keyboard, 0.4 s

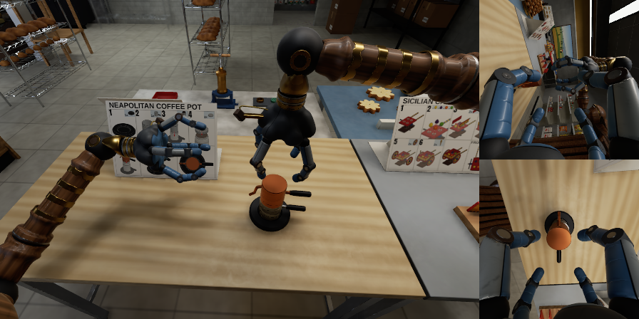R 107 421 415, 0 100 0, 78 0 63, 104, tips 0 -62 178, 62 -1 179, 0 62 179, -62 0 179. L -111 411 455, 100 0 -5, 3 -81 59, 104, tips 0 62 179, 62 0 179, 0 -62 179, -62 0 179. Base. Camera 681, 0 70 71, 100 0 0

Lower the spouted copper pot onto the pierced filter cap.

R> r11
